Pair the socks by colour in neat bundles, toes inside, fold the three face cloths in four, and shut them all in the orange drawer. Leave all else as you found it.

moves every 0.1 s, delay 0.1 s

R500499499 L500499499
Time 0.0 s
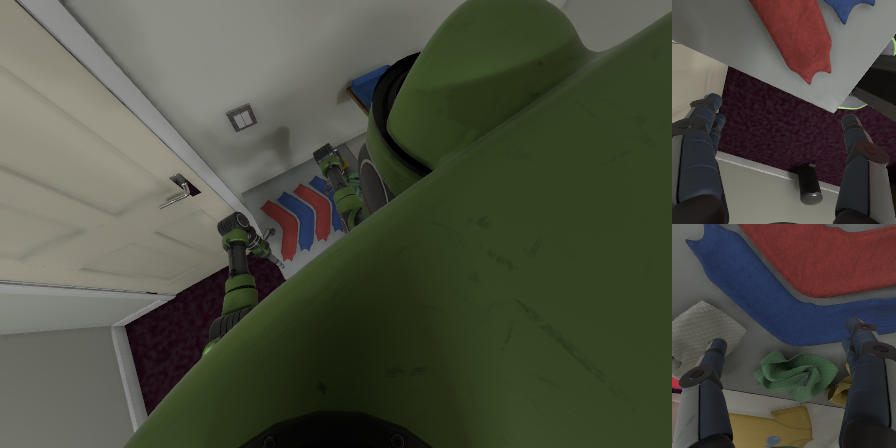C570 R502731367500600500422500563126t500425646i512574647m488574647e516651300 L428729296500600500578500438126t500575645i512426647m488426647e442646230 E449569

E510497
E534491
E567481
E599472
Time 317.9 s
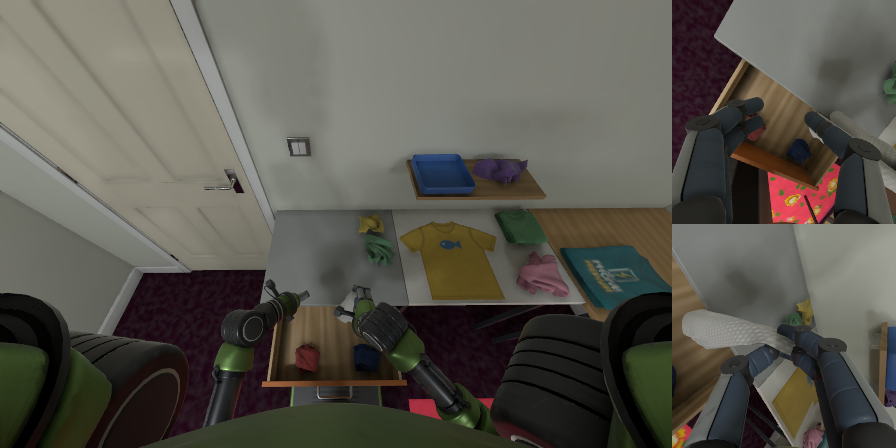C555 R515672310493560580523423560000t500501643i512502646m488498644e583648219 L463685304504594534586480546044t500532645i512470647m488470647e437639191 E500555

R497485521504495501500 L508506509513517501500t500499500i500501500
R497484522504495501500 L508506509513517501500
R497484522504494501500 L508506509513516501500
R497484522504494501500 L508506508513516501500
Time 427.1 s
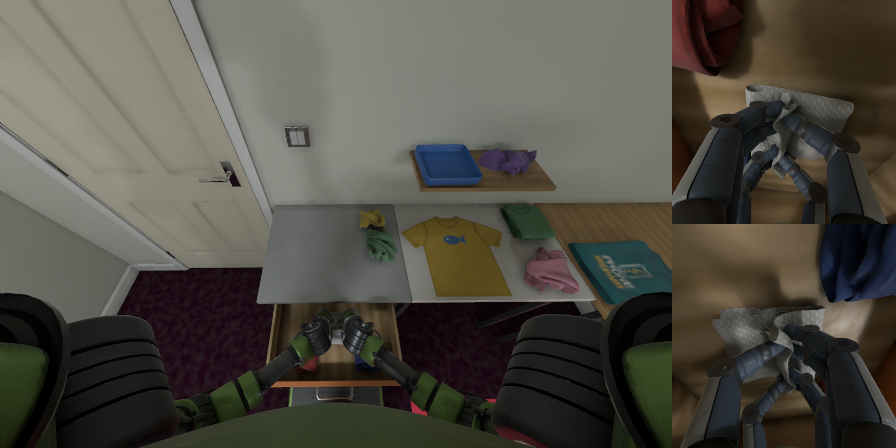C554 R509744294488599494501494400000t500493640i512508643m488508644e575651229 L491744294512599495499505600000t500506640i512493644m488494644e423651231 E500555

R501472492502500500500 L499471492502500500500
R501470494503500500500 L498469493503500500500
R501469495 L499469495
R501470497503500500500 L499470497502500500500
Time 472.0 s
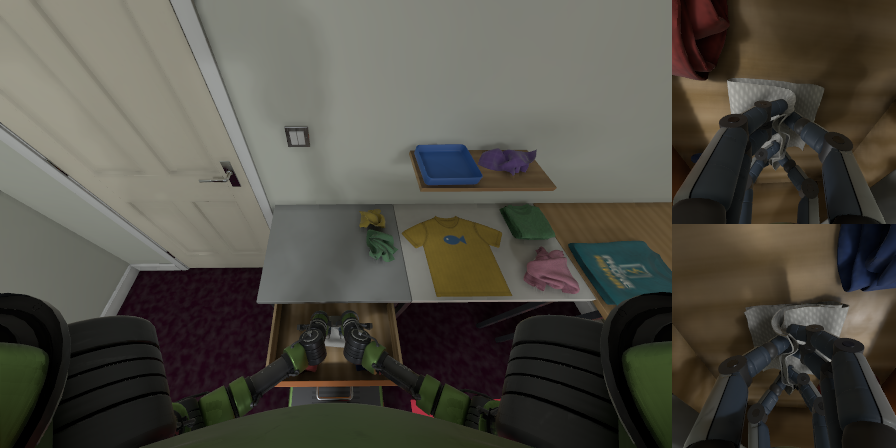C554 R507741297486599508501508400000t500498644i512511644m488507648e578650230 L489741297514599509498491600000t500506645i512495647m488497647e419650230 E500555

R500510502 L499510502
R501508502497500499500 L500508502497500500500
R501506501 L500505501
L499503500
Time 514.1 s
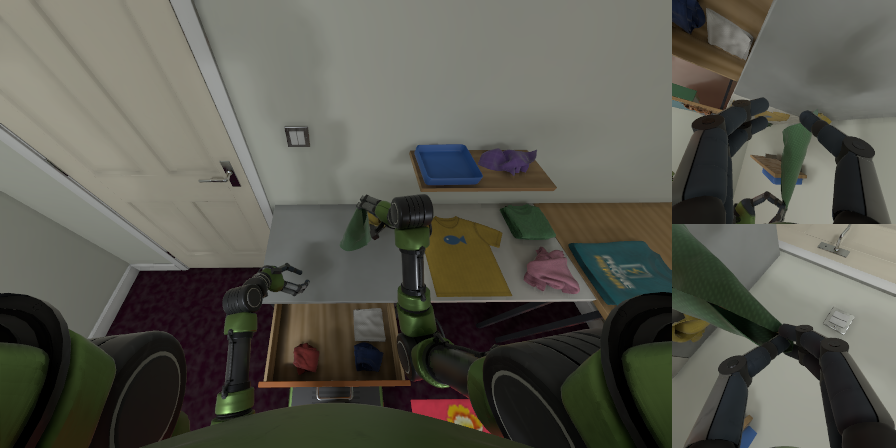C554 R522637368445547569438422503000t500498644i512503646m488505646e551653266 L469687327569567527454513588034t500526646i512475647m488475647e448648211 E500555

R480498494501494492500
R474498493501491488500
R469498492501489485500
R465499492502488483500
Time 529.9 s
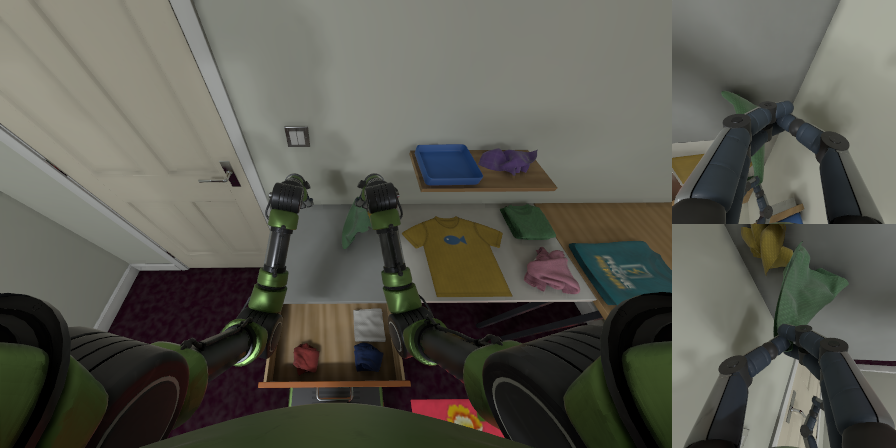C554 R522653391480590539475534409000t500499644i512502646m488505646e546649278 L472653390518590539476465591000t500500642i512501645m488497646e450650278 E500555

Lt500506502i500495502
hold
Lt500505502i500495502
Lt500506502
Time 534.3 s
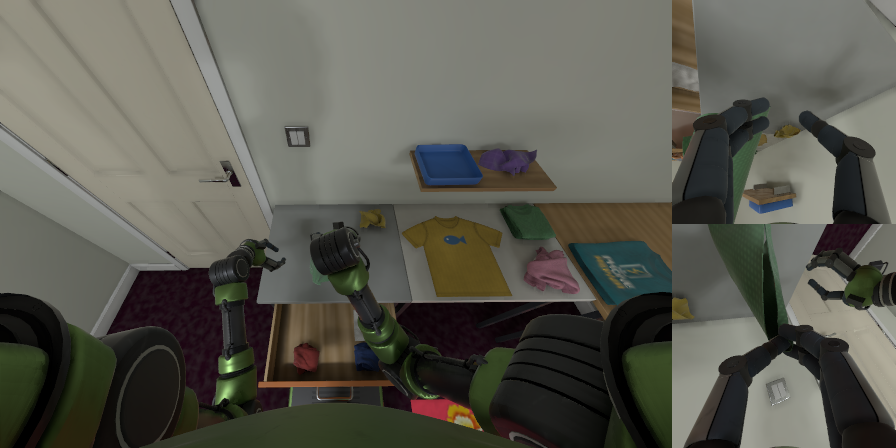C554 R487637336454572551412470462000t500499644i512503646m488504646e541653260 L446682345545583533454490588032t500525645i512476647m488476647e448653229 E500555

hold
hold
hold
hold
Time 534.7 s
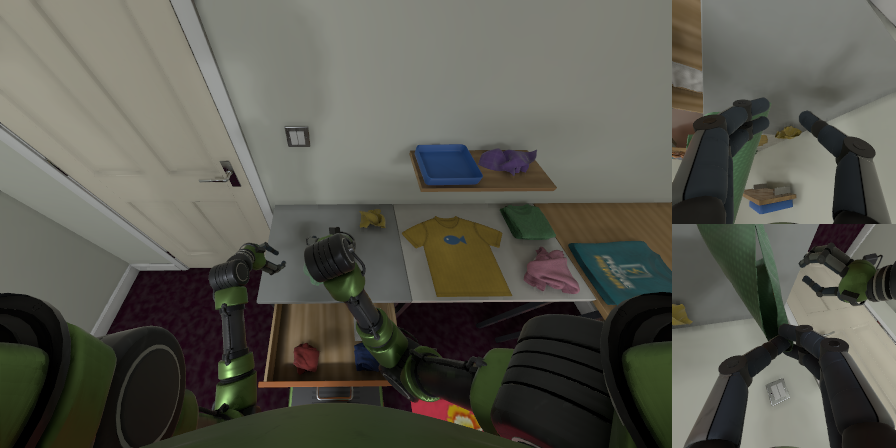C554 R486637335453572551412469463000t500499644i512503646m488504646e541653259 L447683344545583532454491588032t500525645i512476647m488476647e449653228 E500555

hold
hold
hold
hold
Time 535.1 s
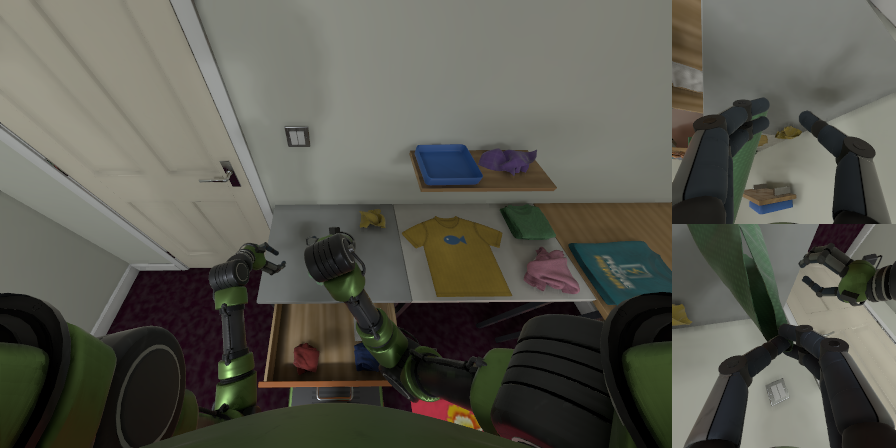C554 R486637335453572551412469463000t500499644i512503646m488504646e541653259 L447683344545583532454491588032t500525645i512476647m488476647e449653227 E500555

hold
hold
hold
hold
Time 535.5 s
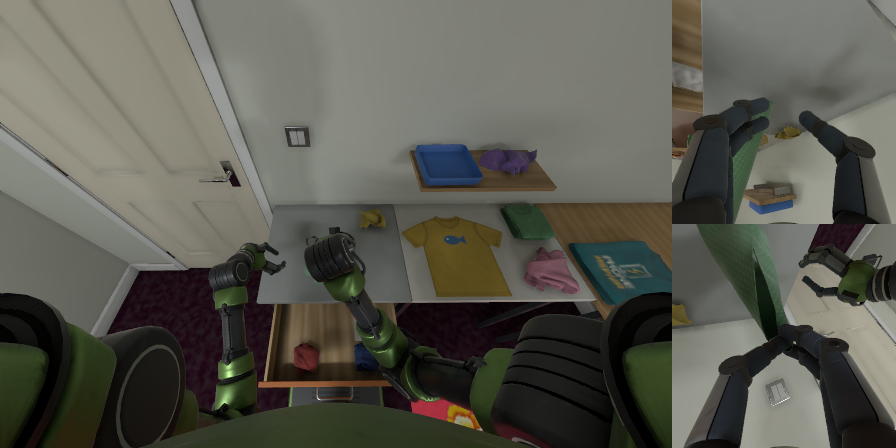C554 R486637335453572551412469463000t500499644i512503646m488504646e541653259 L447683344545583532454491588032t500525645i512476647m488476647e449653227 E500555

hold
hold
hold
hold
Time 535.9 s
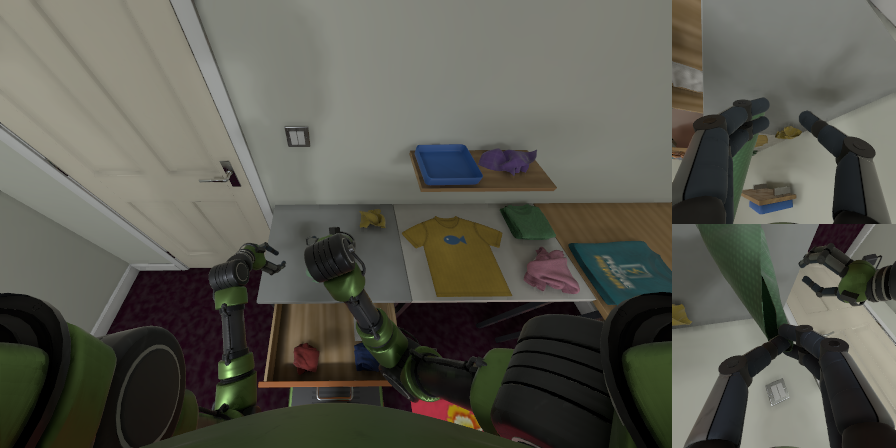C554 R486637335453572551412469463000t500499644i512503646m488504646e541653259 L447683344545583532454491588032t500525645i512476647m488476647e449653227 E500555

hold
hold
hold
hold
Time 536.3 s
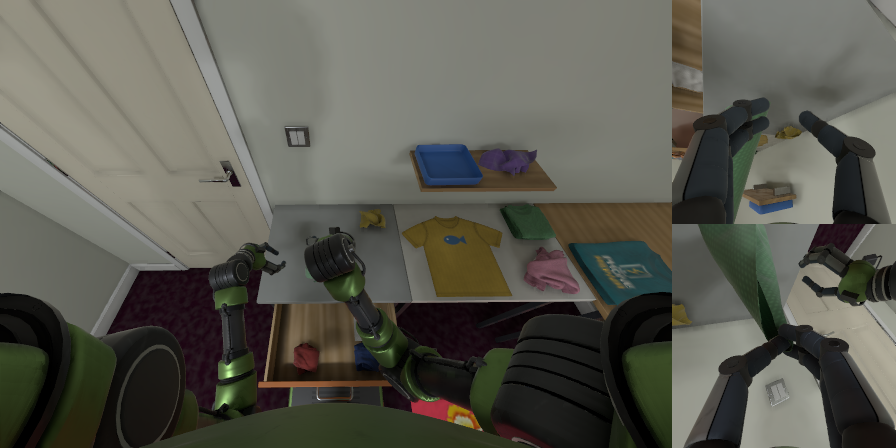C554 R486637335453572551412469463000t500499644i512503646m488504646e541653259 L447683344545583532454491588032t500525645i512476647m488476647e449653227 E500555

hold
hold
hold
hold
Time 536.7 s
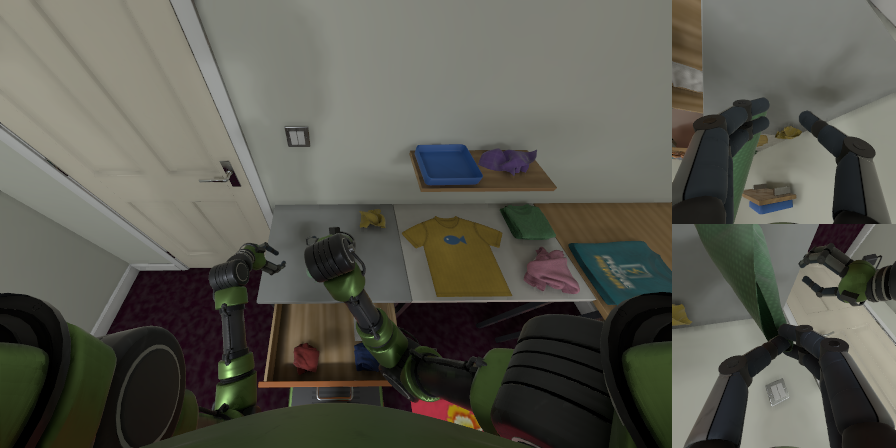C554 R486637335453572551412469463000t500499644i512503646m488504646e541653259 L447683344545583532454491588032t500525645i512476647m488476647e449653227 E500555

hold
hold
hold
hold
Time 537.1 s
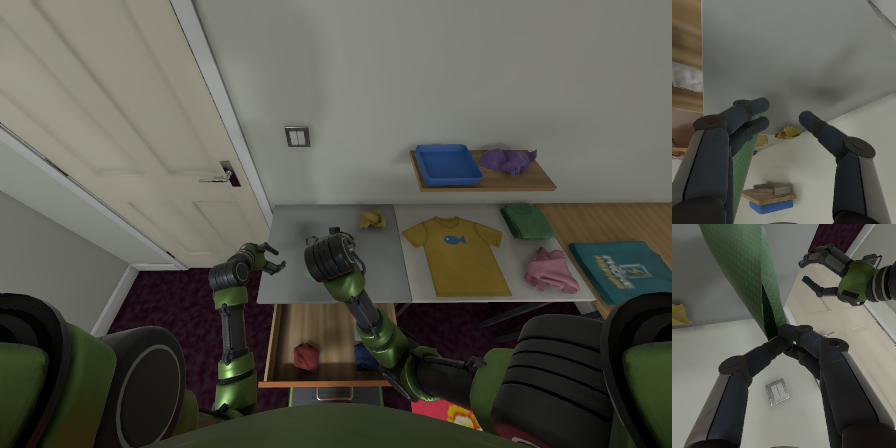C554 R486637335453572551412469463000t500499644i512503646m488504646e541653259 L447683344545583532454491588032t500525645i512476647m488476647e449653227 E500555

hold
hold
hold
hold
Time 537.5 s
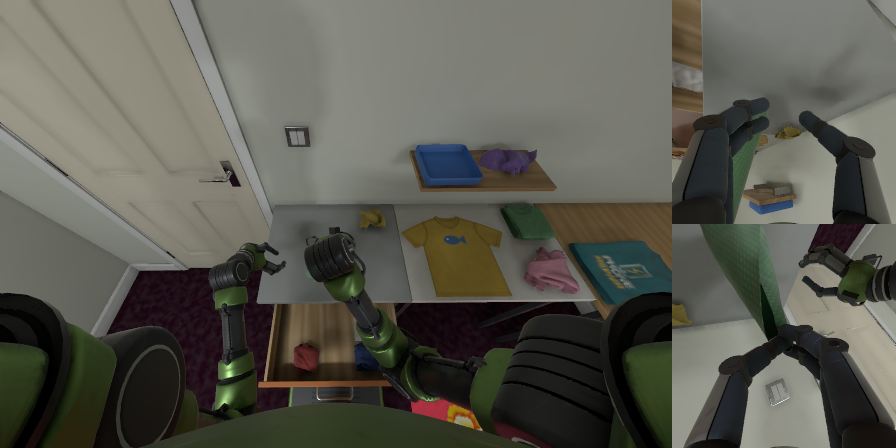C554 R486637335453572551412469463000t500499644i512503646m488504646e541653259 L447683344545583532454491588032t500525645i512476647m488476647e449653227 E500555

hold
hold
hold
hold
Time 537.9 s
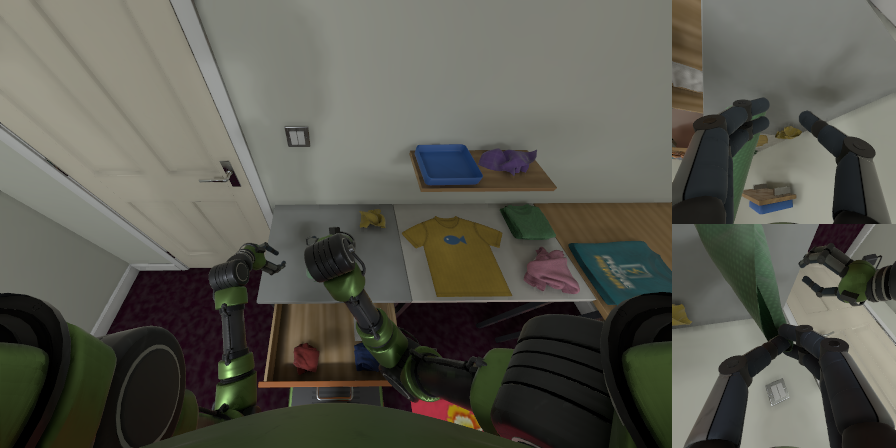C554 R486637335453572551412469463000t500499644i512503646m488504646e541653259 L447683344545583532454491588032t500525645i512476647m488476647e449653227 E500555

hold
hold
hold
hold
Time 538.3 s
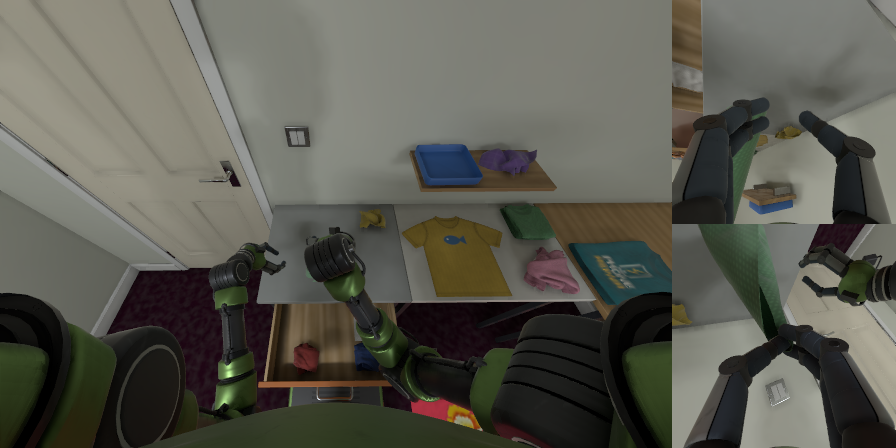C554 R486637335453572551412469463000t500499644i512503646m488504646e541653259 L447683344545583532454491588032t500525645i512476647m488476647e449653227 E500555

hold
hold
hold
hold
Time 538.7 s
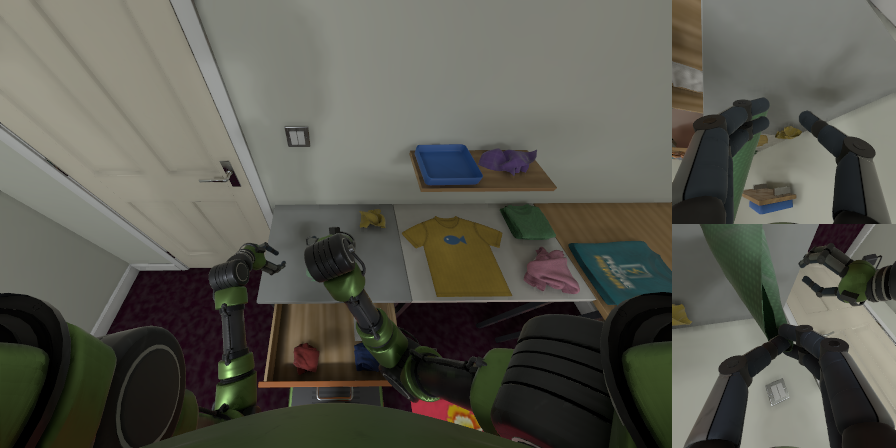C554 R486637335453572551412469463000t500499644i512503646m488504646e541653259 L447683344545583532454491588032t500525645i512476647m488476647e449653227 E500555

hold
hold
hold
hold
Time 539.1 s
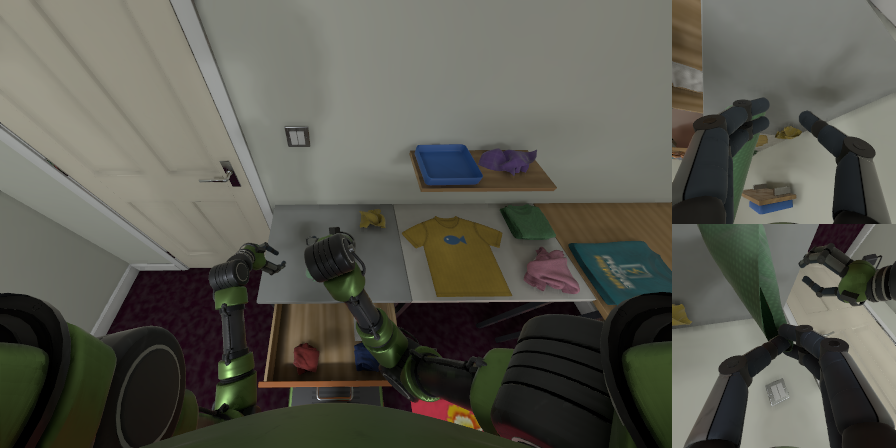C554 R486637335453572551412469463000t500499644i512503646m488504646e541653259 L447683344545583532454491588032t500525645i512476647m488476647e449653227 E500555

hold
hold
hold
hold
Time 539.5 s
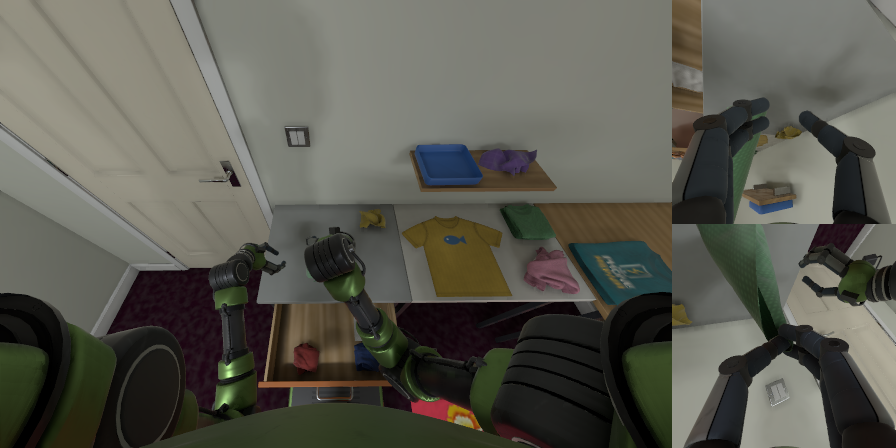C554 R486637335453572551412469463000t500499644i512503646m488504646e541653259 L447683344545583532454491588032t500525645i512476647m488476647e449653227 E500555

hold
hold
hold
hold
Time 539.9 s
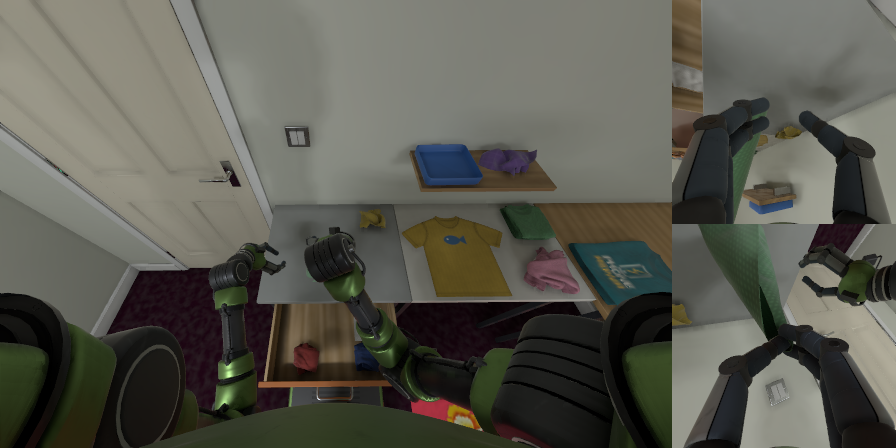C554 R486637335453572551412469463000t500499644i512503646m488504646e541653259 L447683344545583532454491588032t500525645i512476647m488476647e449653227 E500555

hold
hold
hold
R506498502500499501500 L507500498501500499500t500497501i500503500m500503500
R512497505501498501500 L514501496501499497500t500494499i500507498m500505499
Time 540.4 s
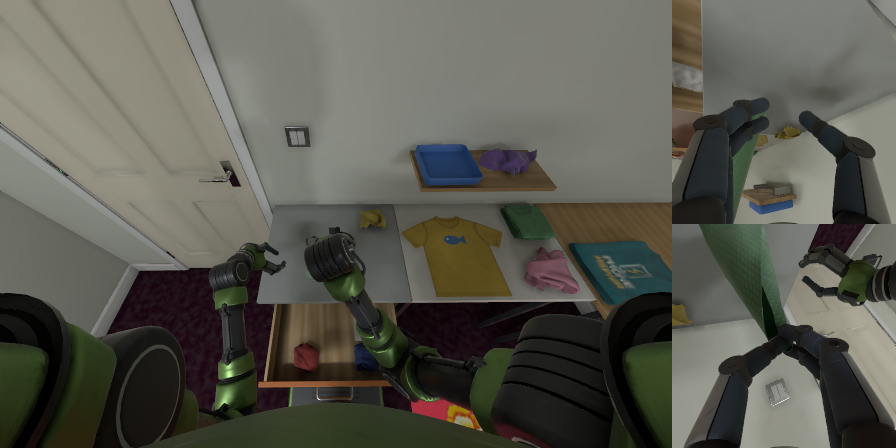C554 R486637335453572551412469463000t500499644i512503646m488504646e541653259 L447683344545583532454491588032t500525645i512476647m488476647e449653227 E500555

R520497511503495501500 L524503494502498494500t500498500i500503499m500502500
R526498515504493501500 L531504493503498491500t500493498i500507498m500506498
R532499518505491502500 L537505492504497489500t500501501i500499501m500499501
R535499520506490502500 L540505491505497489500
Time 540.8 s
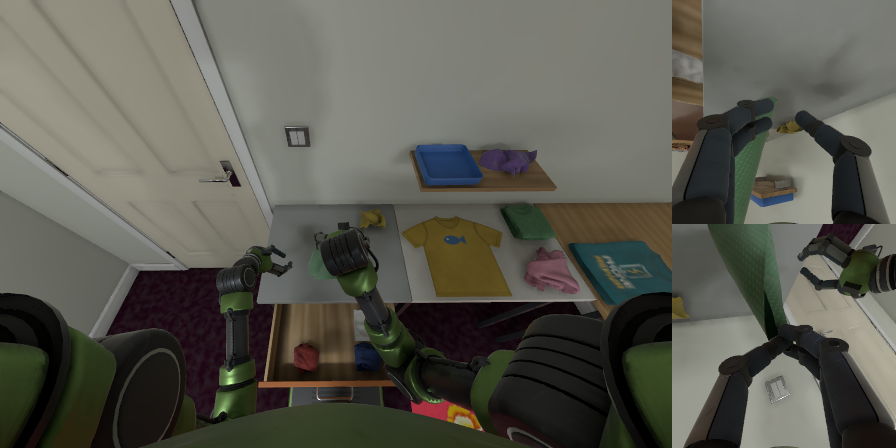C554 R492637339449570550415469457000t500499644i512503646m488504646e544654258 L454684343550579535452492587021t500520644i512482646m488481646e448652224 E500555

R537499522506489502500 L543506490505497488500i500497501
R537499522506489502500 L544506490505497488500m500499500
R537498522506489503500 L544506490505497487500
R537499523507489503500 L544506490505497488500
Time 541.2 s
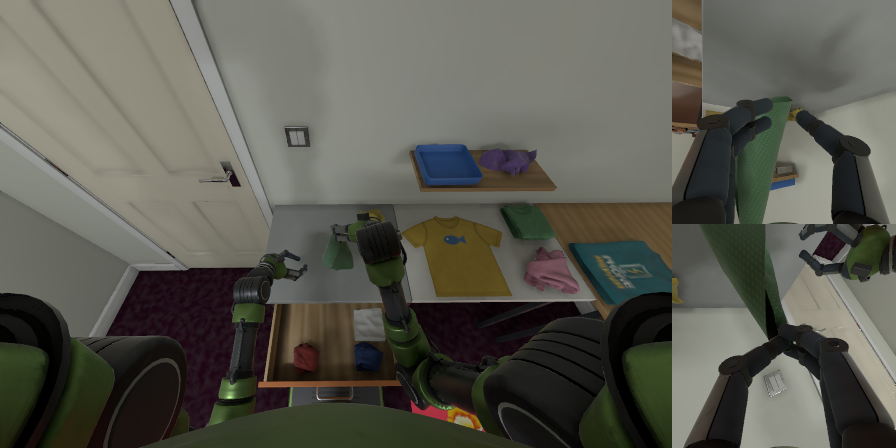C554 R503637346441566547422470445000t500499644i512503646m488505646e549655256 L468686340558570541448494585026t500522646i512479647m488479647e444650217 E500555

R538499523507490503500 L544506490505497488500
R537499523507490502500 L544506490504497488500
R535499521506490502500 L542506490504497488500
R532499520506490502500 L539505491504498488500
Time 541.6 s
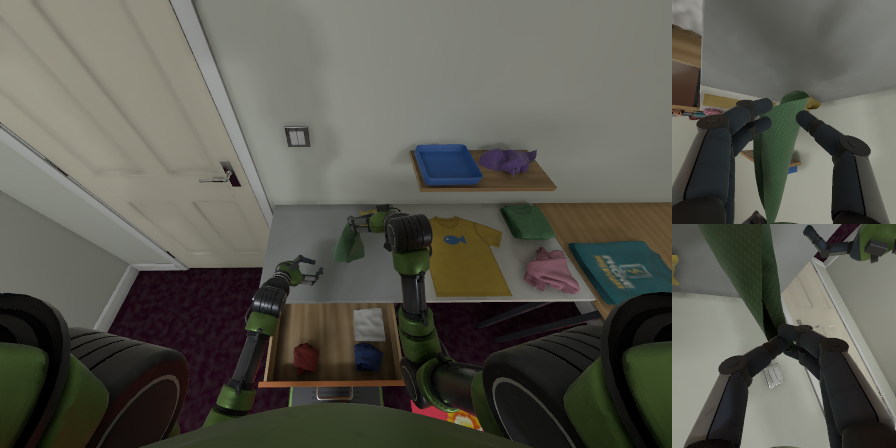C554 R516636355433560543432472433000t500499644i512503646m488505646e553655255 L484688337566559547443497582026t500522646i512479647m488479647e435648213 E500555

R527498516505492502500 L533503493504499490500
R522499512504495501500 L526502494503499492500
R514499507502497500500 L517501496
hold
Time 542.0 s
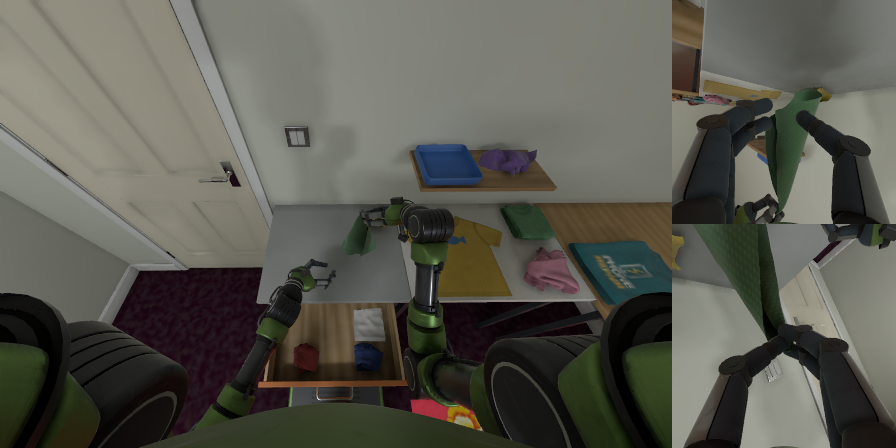C554 R524636359429558540437474427000t500499644i512503646m488505646e554655257 L493689335570550550442500582026t500522646i512479647m488479647e429648215 E500555

hold
hold
hold
hold
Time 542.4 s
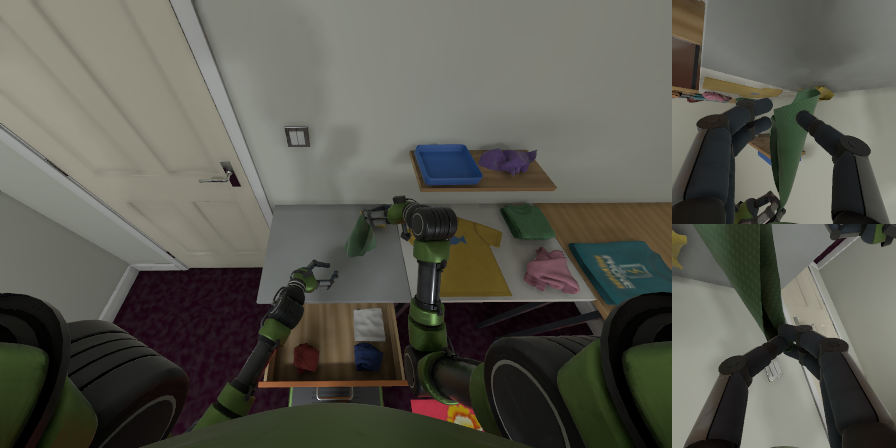C554 R524636360429558540438474426000t500499644i512503646m488505646e554655258 L494689335571550550442500581026t500522646i512479647m488479647e429648215 E500555

hold
hold
hold
hold
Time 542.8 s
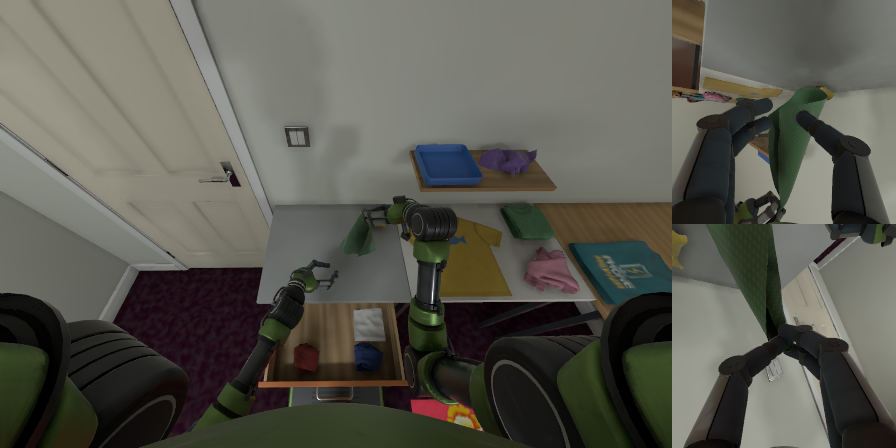C554 R524636360429558540437474426000t500499644i512503646m488505646e554655258 L494689335571550550442500581026t500522646i512479647m488479647e429648215 E500555

hold
hold
hold
hold
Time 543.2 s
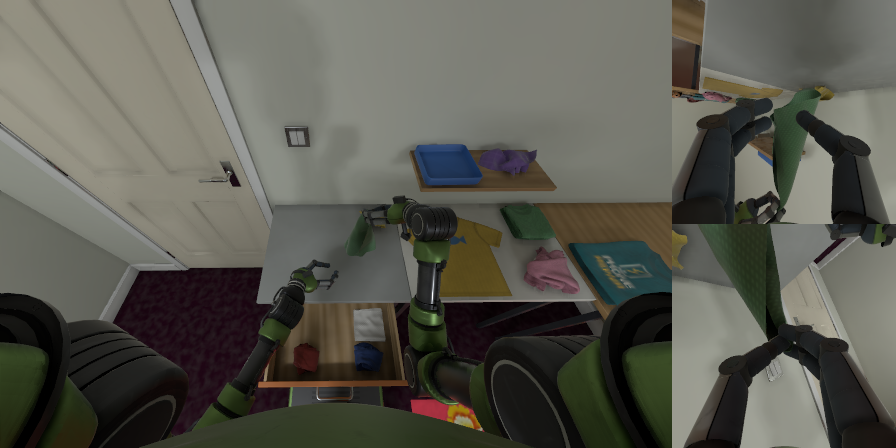C554 R524636360429558540437474426000t500499644i512503646m488505646e554655258 L494689335571550550442500581026t500522646i512479647m488479647e429648215 E500555

hold
hold
hold
hold
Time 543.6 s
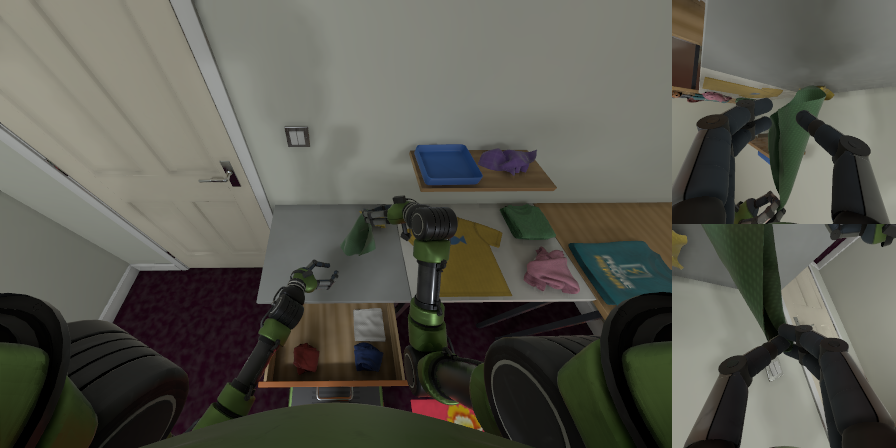C554 R524636360429558540437474426000t500499644i512503646m488505646e554655258 L494689335571550550442500581026t500522646i512479647m488479647e429648215 E500555

hold
hold
hold
hold
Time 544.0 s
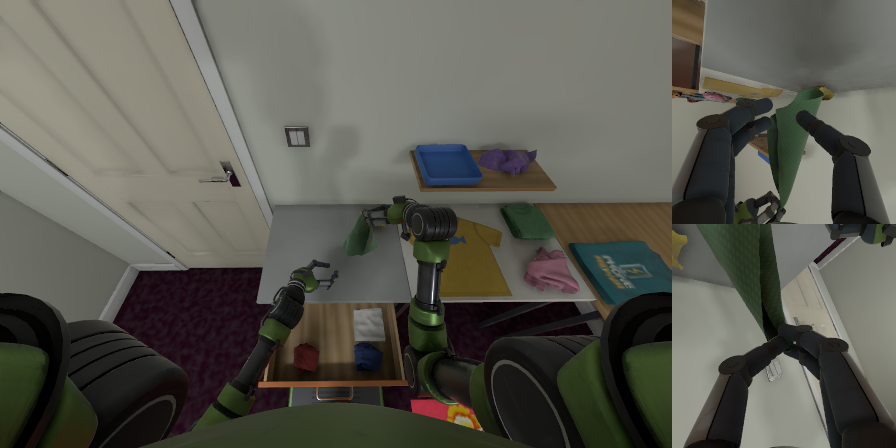C554 R524636360429558540437474426000t500499644i512503646m488505646e554655258 L494689335571550550442500581026t500522646i512479647m488479647e429648215 E500555

hold
hold
hold
hold
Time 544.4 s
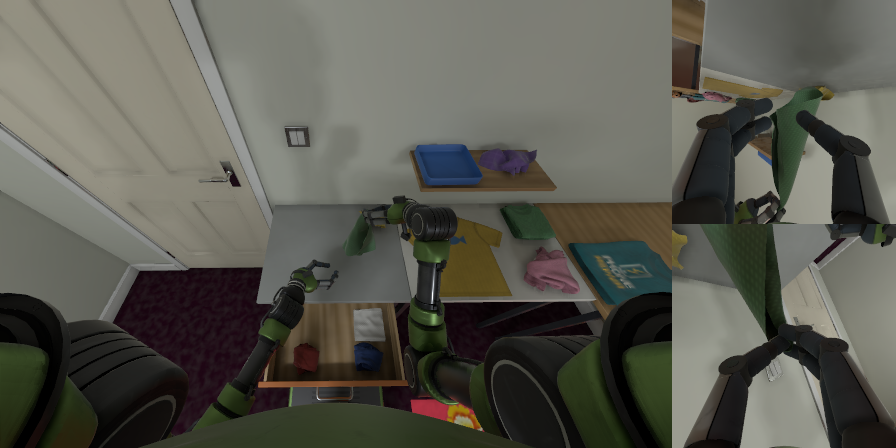C554 R524636360429558540437474426000t500499644i512503646m488505646e554655258 L494689335571550550442500581026t500522646i512479647m488479647e429648215 E500555

hold
hold
hold
hold
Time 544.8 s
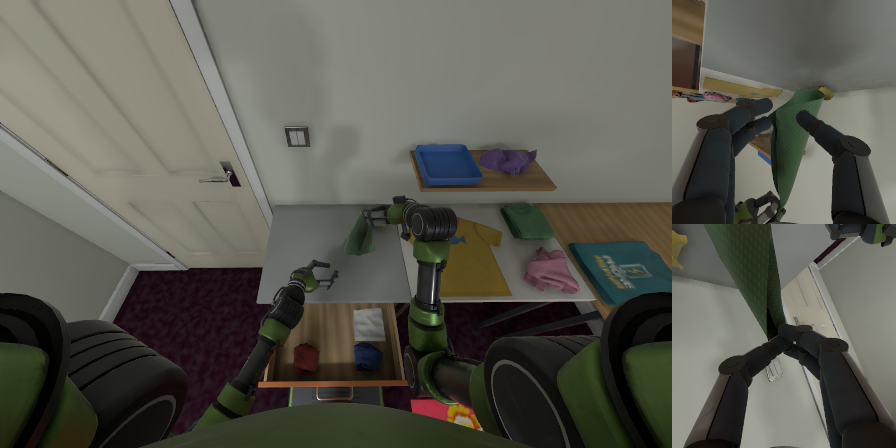C554 R524636360429558540437474426000t500499644i512503646m488505646e554655258 L494689335571550550442500581026t500522646i512479647m488479647e429648215 E500555

hold
hold
hold
hold
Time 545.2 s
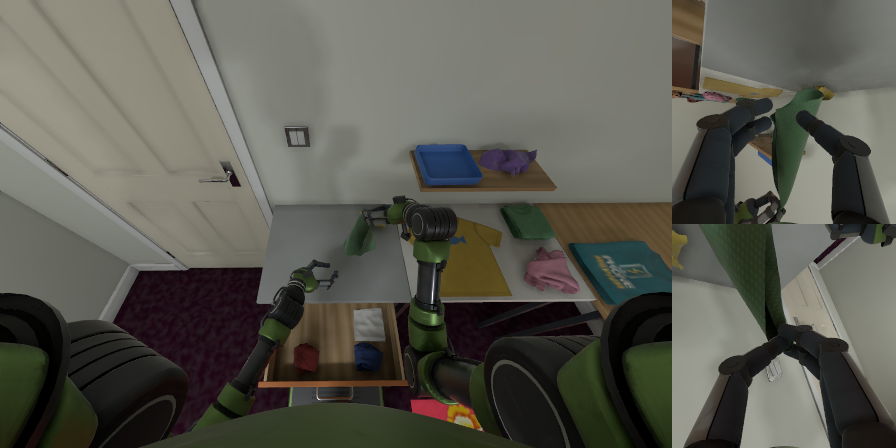C554 R524636360429558540437474426000t500499644i512503646m488505646e554655258 L494689335571550550442500581026t500522646i512479647m488479647e429648215 E500555

hold
hold
hold
hold
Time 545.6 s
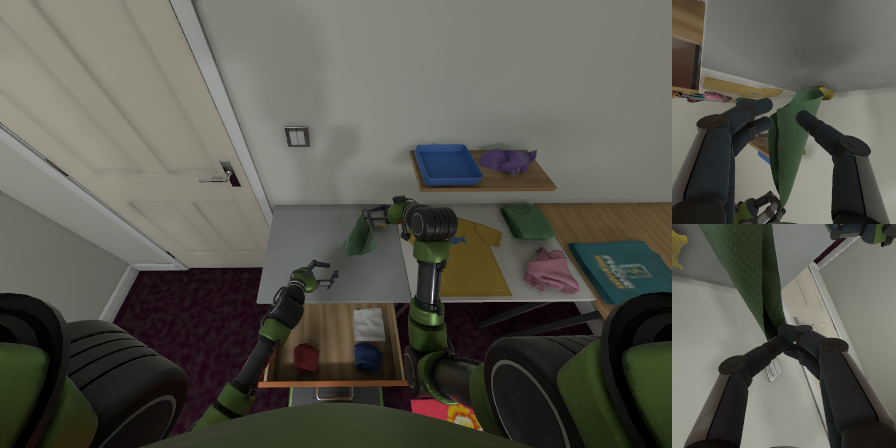C554 R524636360429558540437474426000t500499644i512503646m488505646e554655258 L494689335571550550442500581026t500522646i512479647m488479647e429648215 E500555

hold
hold
hold
hold
hold
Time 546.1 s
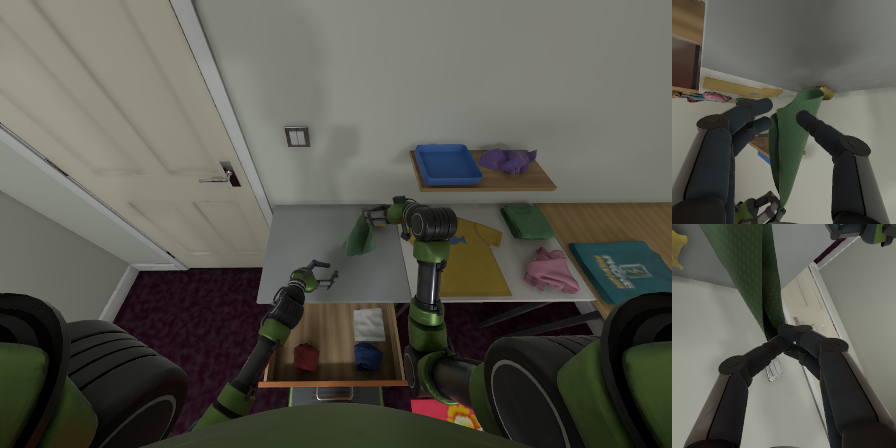C554 R524636360429558540437474426000t500499644i512503646m488505646e554655258 L494689335571550550442500581026t500522646i512479647m488479647e429648215 E500555

hold
hold
hold
hold
